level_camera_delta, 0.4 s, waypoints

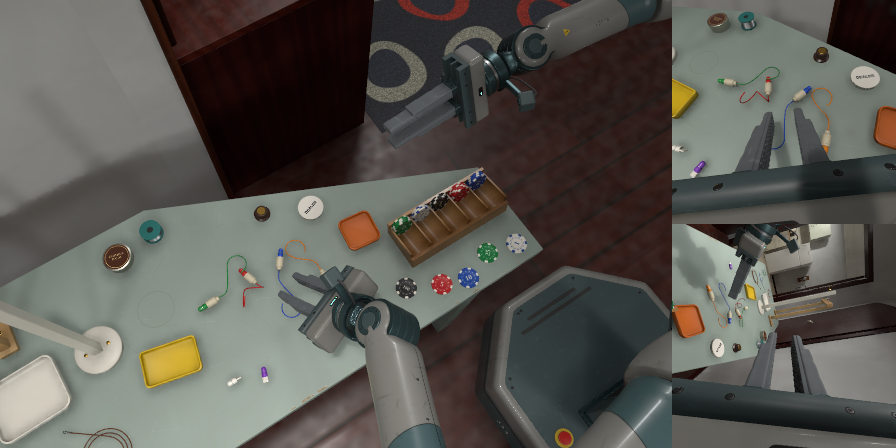R 95 794 468, -84 12 -53, -28 -93 24, 22. L -76 959 252, -56 71 41, 59 0 81, 30. Camera 1007, 0 93 36, 100 0 0

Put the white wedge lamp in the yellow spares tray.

R500500500 L411486476500444500500
